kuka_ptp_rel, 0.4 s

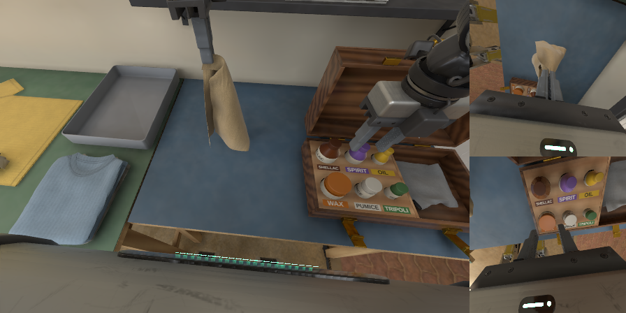R joints 71 62 -61 129 -89 105 62, 335 -233 204, 0 0 -100, 4 -100 0, 41. L joints 111 29 -92 95 111 -93 -23, 430 83 308, -1 -7 -100, 100 -1 -1, 2. Torso joints 427. Base. Head 5 58. Camera 109 6 486, 53 5 -85, 9 -100 0

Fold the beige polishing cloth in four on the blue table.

L: GRIP(5.4)
